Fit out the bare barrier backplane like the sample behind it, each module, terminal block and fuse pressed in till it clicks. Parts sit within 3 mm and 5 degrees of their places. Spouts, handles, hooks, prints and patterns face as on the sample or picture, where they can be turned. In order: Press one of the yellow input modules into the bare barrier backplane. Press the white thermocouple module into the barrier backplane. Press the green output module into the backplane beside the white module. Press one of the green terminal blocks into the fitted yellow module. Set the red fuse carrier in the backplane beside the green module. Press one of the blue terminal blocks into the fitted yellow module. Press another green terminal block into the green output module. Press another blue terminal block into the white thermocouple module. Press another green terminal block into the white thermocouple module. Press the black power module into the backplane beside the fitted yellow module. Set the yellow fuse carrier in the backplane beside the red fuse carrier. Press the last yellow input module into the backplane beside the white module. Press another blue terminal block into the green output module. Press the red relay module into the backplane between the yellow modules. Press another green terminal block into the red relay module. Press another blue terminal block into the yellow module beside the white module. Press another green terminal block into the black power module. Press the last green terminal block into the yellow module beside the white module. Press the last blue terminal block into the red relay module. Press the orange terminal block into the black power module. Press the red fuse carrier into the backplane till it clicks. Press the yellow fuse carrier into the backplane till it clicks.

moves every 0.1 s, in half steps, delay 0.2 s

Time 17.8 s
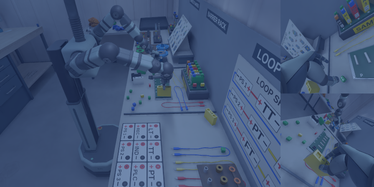C537 R529651478500600501510499599009t513524604i513554605m505538553r492536547e462576447 L519663593500600501419501442033t513492605i513429605m505464563r492466556e455560573

B500524525
L496490478
hold
hold
hold
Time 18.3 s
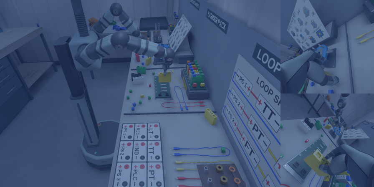C537 R532650505500600499502501600009t513524604i513554605m505538553r492536547e468576465 L512664618500600499424500435033t513492605i513429605m505464563r492466556e450560589

hold
hold
hold
hold
hold
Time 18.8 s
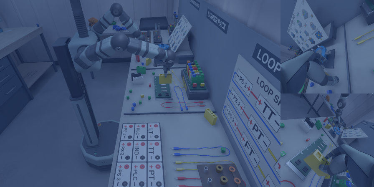C537 R532650504500600500502500600009t513524604i513554605m505538553r492536547e468576464 L513664617500600500424500435033t513492605i513429605m505464563r492466556e451560589

hold
R498502526 L486504510
R496504556 L472510524
R494506582 L456514536
R496508598 L448516540
